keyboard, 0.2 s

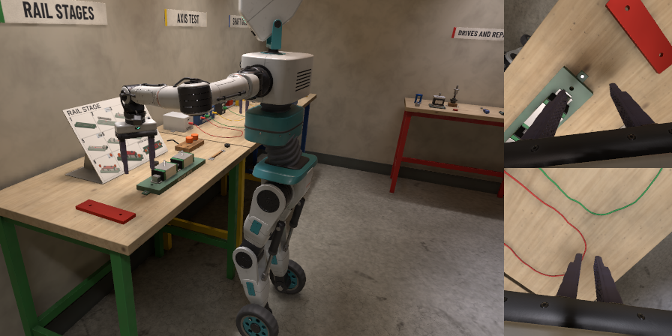R -26 466 1967, 0 100 0, 97 0 22, 22. L -374 489 1138, 0 100 0, -85 0 -52, 79. Base. Camera 588, 2 38 92, 100 -5 0

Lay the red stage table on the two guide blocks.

L> a16 f7 s36 q8
